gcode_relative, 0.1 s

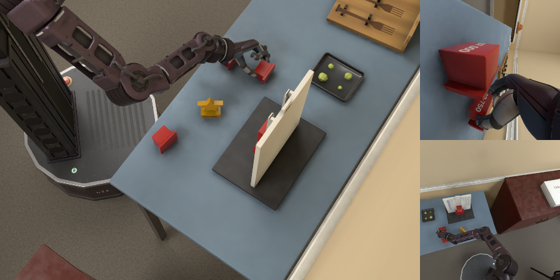R 588 -181 34, 57 -53 -63, 69 73 0, 41, tips 13 9 104, 20 63 105, 5 62 105, -8 33 53, -18 33 48. Base. Camera 354 -907 1360, 4 37 -93, 98 -18 -3

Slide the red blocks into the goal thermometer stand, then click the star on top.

G91 G1 X-1.5 Y-3.8 Z16.7 A0.0 B0.0 C0.0 S25.8
